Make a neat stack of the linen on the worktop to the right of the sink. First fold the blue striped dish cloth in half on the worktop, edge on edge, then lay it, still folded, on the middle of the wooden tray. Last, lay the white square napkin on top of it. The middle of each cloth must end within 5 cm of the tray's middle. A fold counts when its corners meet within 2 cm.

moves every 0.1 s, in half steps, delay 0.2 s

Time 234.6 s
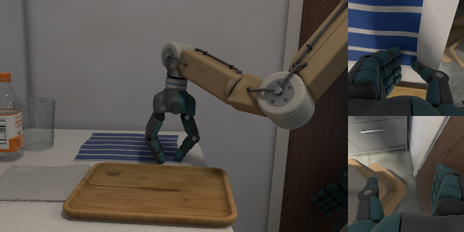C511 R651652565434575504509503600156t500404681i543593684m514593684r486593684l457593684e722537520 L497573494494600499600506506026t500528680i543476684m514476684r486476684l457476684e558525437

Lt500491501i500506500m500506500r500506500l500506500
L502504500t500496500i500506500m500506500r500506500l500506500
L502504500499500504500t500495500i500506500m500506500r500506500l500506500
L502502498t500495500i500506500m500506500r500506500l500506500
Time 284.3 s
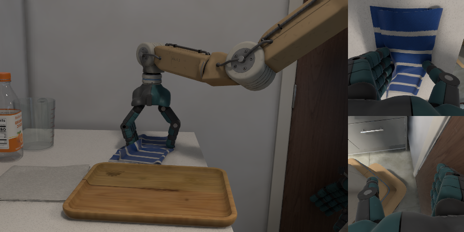C511 R651652566434575504509503600156t500404681i543593684m514593684r486593684l457593684e722537520 L482574523501600500600499496093t500564680i543445684m514445684r486444684l457445684e545510470

L494502499t500509499i500490500m500491500r500491500l500491500
L494502499t500509498i500489499m500490499r500490499l500489499
L496502499t500502500i500489499m500490499r500490499l500490499
L496502499t500498500i500490499m500492499r500491499l500491499
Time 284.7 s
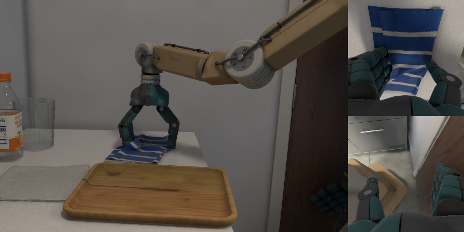C511 R651652565434575504509503600156t500404681i543593684m514593684r486593684l457593684e722537520 L481575523500600500600500496113t500573680i543435684m514435684r486435684l457435684e544509471

L496500497t500499501i500490500m500492500r500491500l500491500
L496500497i500493500m500494500r500494500l500494500
L496502499i500496500m500497500r500497500
Li500499500m500501500l500499500
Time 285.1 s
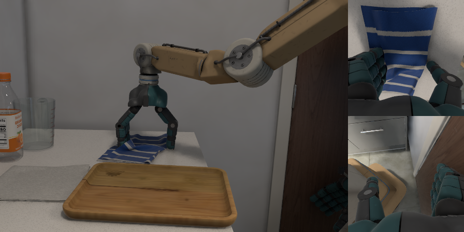C511 R651652566434575504509503600156t500404681i543593684m514593684r486593684l457593684e722537520 L479575523500600500600500496123t500574680i543425683m514425683r486425683l457425683e544508471

Li500501500r500502500l500501500
Lt500498500i500502500m500503500r500503500l500503500
Lt500498501i500503501m500504501r500504501l500504501
L502498498t500497501i500503501m500505501r500504501l500504501
L502480498500496502500i500504501m500505501r500505501l500504501
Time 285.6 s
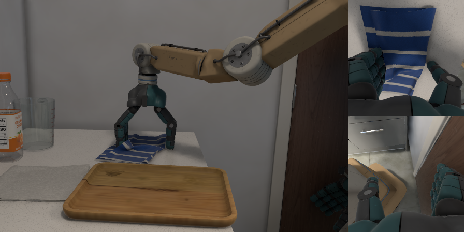C511 R651652565434575504509503600156t500404681i543593684m514593684r486593684l457593684e722537520 L479575523500600500600500496123t500575680i543426683m514426683r486426683l457426683e543507472

L499458496501490506500t500496500i500503500l500503500
L495440493501478508500t500498500i500501500m500501500r500501500l500501500
L494440485503464506500t500491500i500503500m500503500r500503500l500503500
L495456480502458504500t500497500i500504500m500504500r500504500l500504500
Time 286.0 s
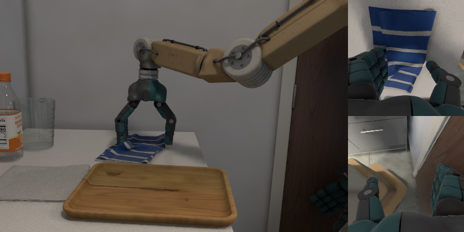C511 R651652565434575504509503600156t500404681i543593684m514593684r486593684l457593684e723537520 L478568522496600500600504505116t500571681i543430684m514430684r486430684l457430684e543508469

L495474480502458502500t500496500i500505500m500505500r500505500l500505500
L497482480504458499500t500497500i500505500m500505500r500505500l500505500
L497486480504458499500t500496500i500505500m500505500r500505500l500505500
L497488480504460501500t500496500i500505500m500505500r500505500l500505500
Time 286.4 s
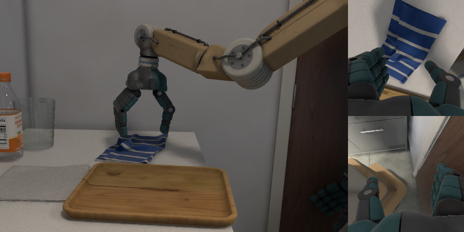C511 R651652565434575504509503600156t500404681i543593684m514593684r486593684l457593684e722537520 L476561518494600501593505537108t500567681i543434684m514434684r486434684l457434684e542508464

L499486480504460501500t500496500i500505500m500505500r500505500l500505500
L499488480504460499500t500496500i500505500m500505500r500505500l500505500
L499488480504460499500t500495500i500505500m500505500r500505500l500505500
L499488480504458499500i500505500m500505500r500505500l500505500
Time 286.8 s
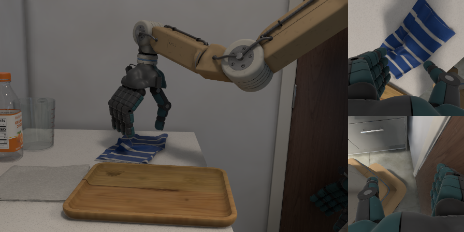C511 R651652565434575504509503600156t500404681i543593684m514593684r486593684l457593684e722537520 L475559514493600502576504565098t500564681i543440684m514440684r486440684l457440684e541509460

L499488480504460499500t500495500i500505500m500505500r500505500l500505500
L497488480504460499500t500495500i500505500m500505500r500505500l500505500
L497486480504460499500t500493500i500505500m500505500r500505500l500505500
L499488480504460499500t500495500i500505500m500505500r500505500l500505500
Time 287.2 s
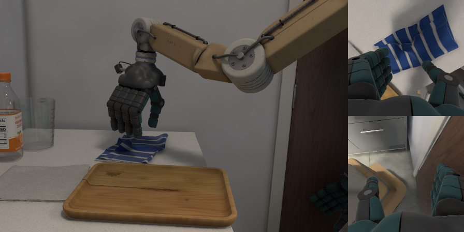C511 R651652565434575504509503600156t500404681i543593684m514593684r486593684l457593684e722537520 L474557510493600503552501586088t500559680i543445684m514445684r486445684l457445684e540509455

L499488480504462499500t500495500i500505500m500505500r500505500l500505500
L500490486504470499500t500495500i500505500m500505500r500505500l500505500
L501492492502480500500t500495500i500504500m500504500r500504500l500504500
L503494496t500498500i500501500m500501500r500501500l500501500
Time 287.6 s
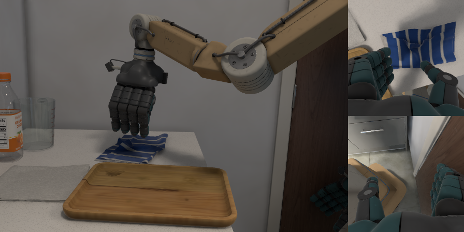C511 R651652565434575504509503600156t500404681i543593684m514593684r486593684l457593684e722537520 L473555506492600504526498597077t500554681i543451684m514451684r486451684l457451684e540508451

Lt500492500i500503500m500503500r500503500l500503500
Lt500498500i500501500m500501500r500501500l500501500
Lt500495500i500502500m500502500r500502500l500502500
L502496500t500502500i500499500m500499500r500499500l500499500
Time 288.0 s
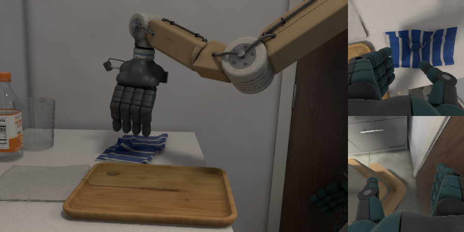C511 R651652565434575504509503600156t500404681i543593684m514593684r486593684l457593684e722537520 L473555505492600504522498598070t500549681i543453684m514453684r486453684l457453684e540508451

L502500502500498500500
L501504506t500503500i500498500m500498500r500498500l500498500
L500508512500498498500t500504500i500496500m500496500r500496500l500496500
L500508514500496498500t500503500i500498500m500498500r500498500l500498500
L500510516498496498500t500506500i500495500m500495500r500495500l500495500
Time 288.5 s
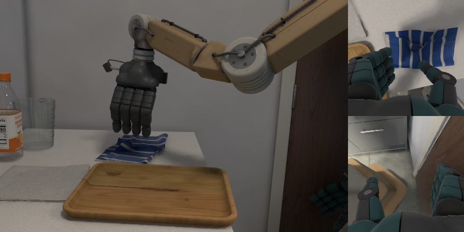C511 R651652565434575504509503600156t500404681i543593684m514593684r486593684l457593684e722537520 L473556506493600504521498598072t500550681i543452684m514452684r486452684l457452684e540508453

L500512516498496498500t500503500i500498500m500498500r500498500l500498500
L500512514500496498500t500507500i500493500m500493500r500493500l500493500
L500510514500496500500t500503500i500498500m500498500r500498500l500498500
L500510514500496500500t500507500i500493500m500493500r500493500l500493500
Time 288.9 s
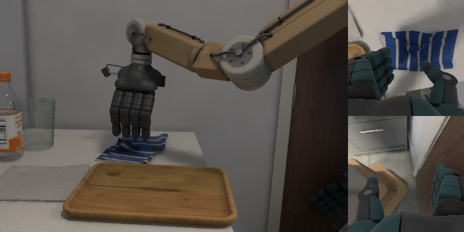C511 R651652565434575504509503600156t500404681i543593684m514593684r486593684l457593684e722537520 L472560509495600502518499598080t500554681i543449684m514449684r486449684l457449684e539507458

L498512516500496498500t500503500i500498500m500498500r500498500l500498500
L498510514500496498500t500508500i500493500m500493500r500493500l500493500
L500510514498496498500t500503500i500498500m500498500r500498500l500498500
L500512516500496500500t500508500i500493500m500493500r500493500l500493500
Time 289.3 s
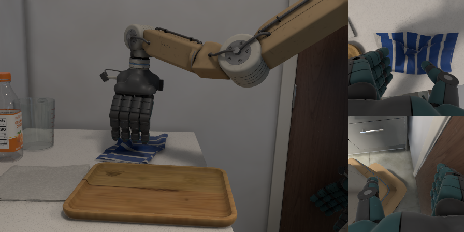C511 R651652565434575504509503600156t500404681i543593684m514593684r486593684l457593684e722537520 L471563513497600502515499599090t500559681i543443684m514443684r486443684l457443684e539505462

L498512516500496500500t500503500i500497500m500497500r500497500l500497500
L498512514500496498500t500508500i500492500m500492500r500492500l500492500
L498510514500496498500t500504500i500497500m500497500r500497500l500497500
L500510514498496498500t500508500i500493500m500493500r500493500l500493500
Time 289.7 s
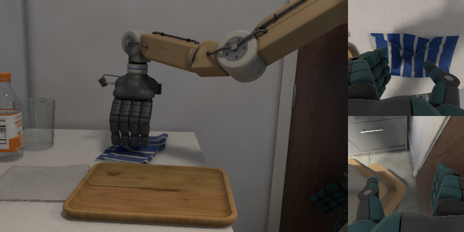C511 R651652565434575504509503600156t500404681i543593684m514593684r486593684l457593684e722537520 L470567516498600501512499599100t500564681i543438684m514438684r486438684l457438684e538502468

L500508514498496500500t500504500i500497500m500497500r500497500l500497500
L502506512500496500500t500507500i500493500m500493500r500493500l500493500
L503504506
hold
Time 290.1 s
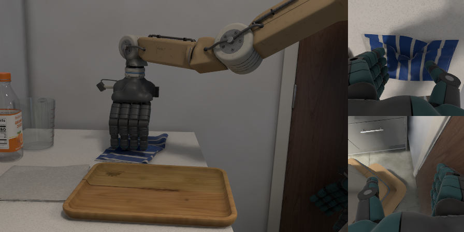C511 R651652565434575504509503600156t500404681i543593684m514593684r486593684l457593684e722537520 L469570520500600500508500600112t500570681i543432684m514432684r486432684l457432684e538499473

Lt500503499
hold
hold
hold
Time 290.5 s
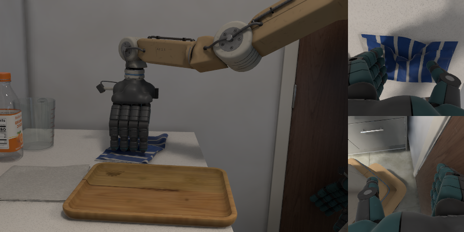C511 R651652565434575504509503600156t500404681i543593684m514593684r486593684l457593684e723537520 L469571520500600500508500600121t500575681i543428684m514428684r486428684l457428684e538499473

L504500499
L504504499
L504506499
L504506498
L504504498
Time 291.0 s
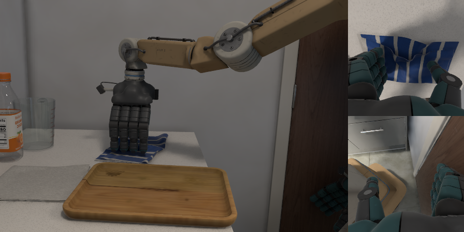C511 R651652565434575504509503600156t500404681i543593684m514593684r486593684l457593684e723537520 L469572520500600500508500600122t500575680i543428684m514428684r486428684l457428684e538498474

L504506499
L506506499
L506504499
L504496498
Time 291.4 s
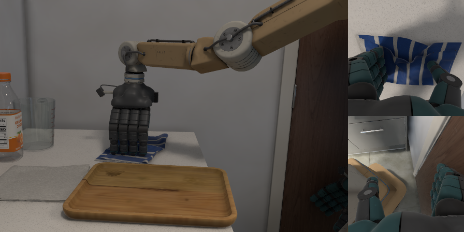C511 R651652565434575504509503600156t500404681i543593684m514593684r486593684l457593684e723537520 L469574520500600500508500600122t500575680i543428684m514428684r486428684l457428684e538498474

hold
L504496498
hold
hold
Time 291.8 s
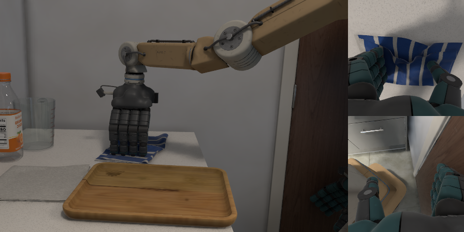C511 R651652565434575504509503600156t500404681i543593684m514593684r486593684l457593684e722537520 L469574520500600500508500600122t500575680i543428684m514428684r486428684l457428684e538498475

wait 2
L506498499l500500499
L506500499
hold
L504500498t500503500i500498499m500498499r500498499l500498499
L504500498500498500500i500497499m500497499r500497499l500497499
L504500498500496500500t500504500i500496500m500496500r500496500l500496499
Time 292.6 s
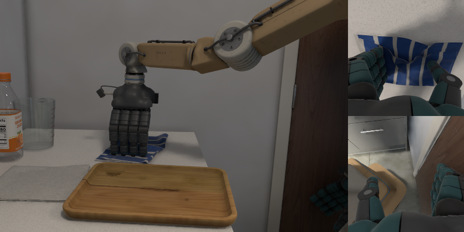C511 R651652565434575504509503600156t500404681i543593684m514593684r486593684l457593684e722537520 L469574520500600500508500600122t500575680i543427684m514427684r486427684l457427684e538498475

L506500499502496500500t500506500i500495500m500496500r500496500l500495500
L506500499500496500500t500505500i500498500m500498500r500498500l500498500
L504500498500496500500t500507500i500495500m500496500r500496500l500495500
L504500498500496500500
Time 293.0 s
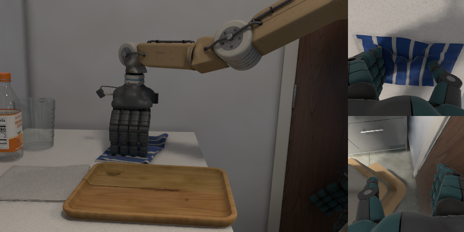C511 R651652565434575504509503600156t500404681i543593684m514593684r486593684l457593684e722537520 L469575520500600500506500600131t500580680i543423683m514423683r486423683l457423683e538498475

L506502497500496500500t500507499i500493500m500494500r500493500l500493500
L506500497500496500500t500505500
L506500497500496500500t500508499i500493500m500493500r500493500l500492500
L504500498500496500500i500494500
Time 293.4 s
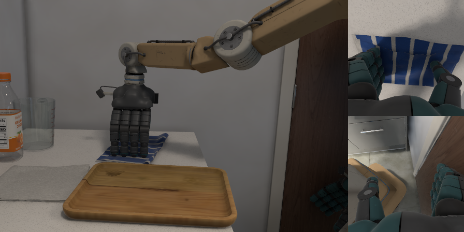C511 R651652565434575504509503600156t500404681i543593684m514593684r486593684l457593684e722537520 L469575520500600500503500600142t500586680i543418683m514418683r486418683l457418683e538498475

Lr500496500
Lt500502500
L506500497t500496502i500502501m500502501r500502501l500502501
Lt500489503i500505501m500505501r500505501l500505501
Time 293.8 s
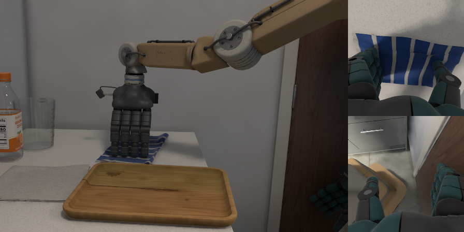C511 R651652566434575504509503600156t500404681i543593684m514593684r486593684l457593684e722537520 L469575520500600499501501600155t500592679i543412683m514412683r486412683l457412683e538498475

L506496497t500483505i500507502m500507502r500507502l500507502
L506476497t500480505i500508502m500508502r500508502l500508502
L505456495t500480504i500508502m500508502r500508502l500508502
L504442487502502502500t500480503i500508502m500508502r500508502l500508502
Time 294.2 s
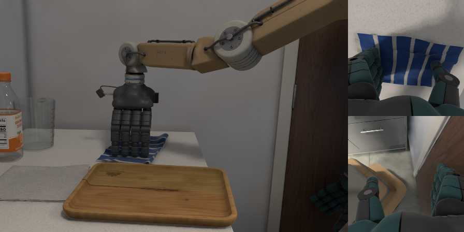C511 R651652565434575504509503600156t500404681i543593684m514593684r486593684l457593684e722537520 L469573520500600500501500600137t500581683i543418685m514418685r486418685l457418685e538498474

L507446479502504504500t500488501i500505501m500505501r500505501l500505501
L509460475502506504500t500512496i500498498m500498498r500498498l500498498
L511472476502506502500t500513495
L509478477500506502500i500498498m500498498r500498498l500498498
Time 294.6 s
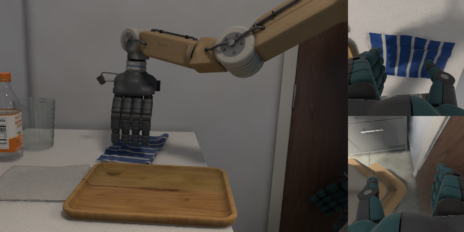C511 R651652565434575504509503600156t500404681i543593684m514593684r486593684l457593684e723537520 L470563517497600501504499600117t500567685i543424686m514424686r486424686l457424686e538503466

L507478477501506504500t500504497i500501499m500501499r500501499l500501499
L509480477501506504500t500500498i500503499m500503499r500503499l500503499
L509480475501506504500t500498499i500503499m500503499r500503499l500503499
L509478475502506502500t500496500i500504500m500504500r500504500l500504500
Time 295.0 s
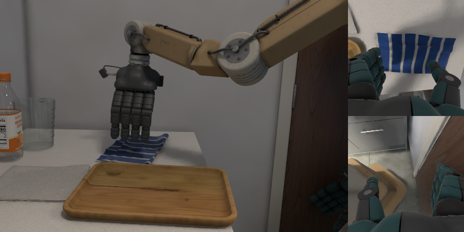C511 R651652565434575504509503600156t500404681i543593684m514593684r486593684l457593684e722537520 L471559512494600502508498600128t500577681i543423684m514423684r486423684l457423684e539506459

L507480479502506502500t500496500i500505500m500505500r500505500l500505500
L506484483500504502500i500505500m500505500r500505500l500505500
L507490491i500505500m500505500r500505500l500505500
L505494495t500493500i500502500m500502500r500502500l500502500
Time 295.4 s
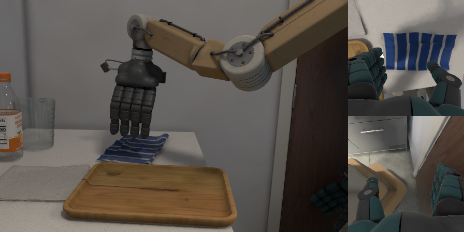C511 R651652565434575504509503600156t500404681i543593684m514593684r486593684l457593684e722537520 L472555507492600504513497599120t500574681i543428683m514428683r486428683l457428683e539507453

L504494498500500500500t500499500i500502500m500502500r500502500l500502500
L502494500t500494500i500503500m500503500r500503500l500503500
Lt500501500i500501500m500501500r500501500l500501500
L502496502500502500500t500500499
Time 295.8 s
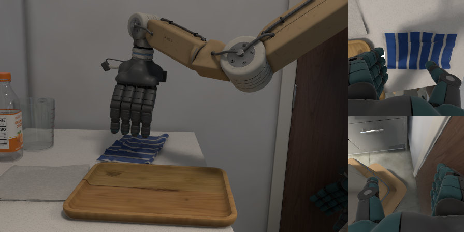C511 R651652565434575504509503600156t500404681i543593684m514593684r486593684l457593684e722537520 L473555506492600504513497599114t500570680i543431683m514431683r486431683l457431683e539508452

L505498505500508500500t500501500i500501500m500501500r500501500l500501500
L506498513498514502500t500498500i500504500m500504500r500504500l500504500
L507500519498522502500t500496500i500502500m500502500r500502500l500502500
L509500525498530500500t500490501i500504501m500504501r500504501l500504501
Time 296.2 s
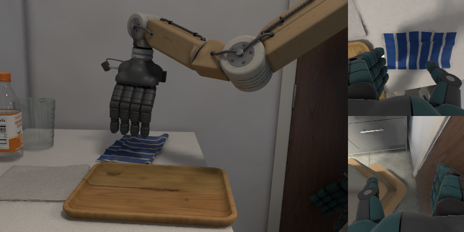C511 R651652565434575504509503600156t500404681i543593684m514593684r486593684l457593684e722537520 L473555507492600504519498598112t500570680i543432683m514432683r486432683l457432683e539508453

L509500525496532501500t500496500i500505500m500505500r500505500l500505500
L507498525496530501500t500494500i500504500m500504500r500504500l500504500
L508500527498530500500t500486500i500507500m500507500r500507500l500507500
L508500527498530502500t500496500i500503500m500503500r500503500l500503500
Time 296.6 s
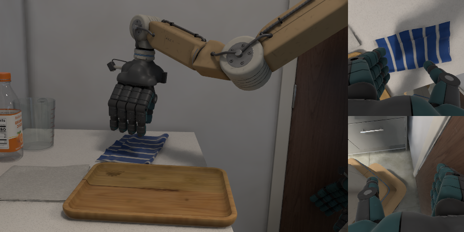C511 R651652565434575504509503600156t500404681i543593684m514593684r486593684l457593684e722537520 L474556513493600503541500591101t500564681i543437684m514437684r486437684l457437684e540507459

L507500525498530502500t500497500i500505500m500505500r500505500l500505500
L508500527498530500500t500497500i500502500m500502500r500502500l500502500
L507500525498530500500t500487499i500505500m500505500r500505500l500505500
L507500525498530500500t500495500
